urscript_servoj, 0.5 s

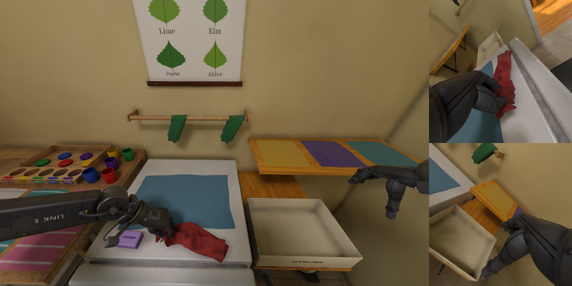R joints 34 126 -29 131 103 -44 27, 375 -386 370, 0 0 -100, 100 0 0, 81, tips 13 -10 103, 18 89 104, 3 90 105, -11 90 102, -24 88 86. L joints 102 66 -123 126 -81 36 149, 385 170 161, 0 2 -100, -20 98 2, 0, tips 15 -40 101, 18 -53 106, 2 -49 104, -10 -46 102, -23 -48 92. Torso joints 715. Base. Head 0 32. Camera 142 0 668, 85 0 -52, 0 -100 0
servoj([0.5990, 2.2038, -0.5070, 2.2869, 1.8056, -0.7761, 0.4626]) # right
rq_move(0) # right
set_thumb([0.013, -0.010, 0.103]) # right
set_index([0.018, 0.089, 0.104]) # right
set_middle([0.003, 0.090, 0.105]) # right
set_ring([-0.011, 0.090, 0.102]) # right
set_little([-0.024, 0.088, 0.086]) # right
servoj([1.7759, 1.1595, -2.1490, 2.1914, -1.4155, 0.6345, 2.6069]) # left
rq_move(255) # left
set_thumb([0.015, -0.040, 0.101]) # left
set_index([0.018, -0.053, 0.106]) # left
set_middle([0.002, -0.049, 0.104]) # left
set_ring([-0.010, -0.046, 0.102]) # left
set_little([-0.023, -0.048, 0.092]) # left
set_torso([0.715])
set_base([0.000, 0.000, 0.0000])
set_head([0.0006, 0.5513])

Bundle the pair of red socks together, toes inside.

servoj([0.6001, 2.2042, -0.5086, 2.2877, 1.8056, -0.7754, 0.4624]) # right
servoj([1.8060, 0.9347, -2.1118, 2.1529, -1.4662, 0.7007, 2.7928]) # left
set_thumb([0.018, -0.068, 0.082]) # left
set_index([0.016, -0.028, 0.095]) # left
set_middle([0.004, -0.040, 0.100]) # left
set_ring([-0.010, -0.045, 0.102]) # left
set_little([-0.023, -0.047, 0.092]) # left
set_base([0.000, 0.000, -0.0001])
